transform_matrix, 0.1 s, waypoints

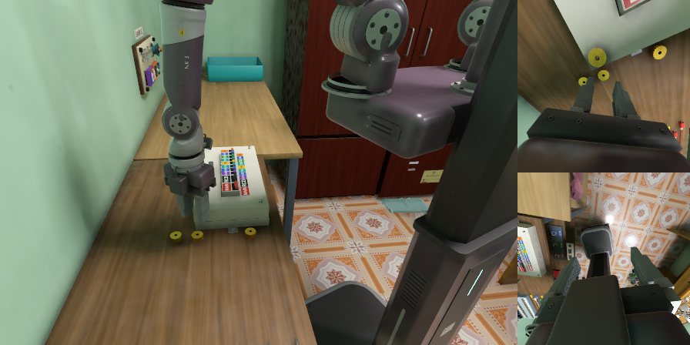R 387 -143 371, 0 0 -100, 0 -100 0, 94. L 155 506 77, -1 -2 -100, -81 -58 2, 35. Base. Camera -372 630 502, 75 -40 -52, -46 -89 2
right matrix: 1.000 0.000 -0.001 0.387 0.000 -1.000 -0.001 -0.143 -0.001 0.001 -1.000 0.371; gripper: 0.094
left matrix: 0.579 -0.815 -0.009 0.155 -0.815 -0.579 -0.017 0.506 0.009 0.017 -1.000 0.077; gripper: 0.035
base: 0.000 0.000 0.000

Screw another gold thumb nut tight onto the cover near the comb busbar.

right matrix: 1.000 0.000 -0.001 0.388 0.000 -1.000 0.000 -0.144 -0.001 0.000 -1.000 0.370
left matrix: 0.648 -0.761 -0.006 0.153 -0.761 -0.648 -0.009 0.507 0.003 0.010 -1.000 0.056
